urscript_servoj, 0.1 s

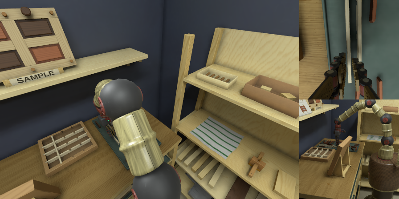R joints 30 11 28 89 -5 51 -7, 515 -299 61, -3 -6 -100, -34 -94 7, 13. Torso joints 123. Base. Camera 18 111 771, 39 -71 -59, -88 -48 0
servoj([0.5218, 0.1845, 0.4911, 1.5605, -0.0848, 0.8985, -0.1180])
rq_move(229)
set_torso([0.123])
set_base([0.000, 0.000, 0.0000])

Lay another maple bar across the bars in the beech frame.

servoj([0.5163, 0.2347, 0.4786, 1.5084, -0.0838, 0.9134, -0.1141])
set_base([0.000, 0.000, -0.0001])
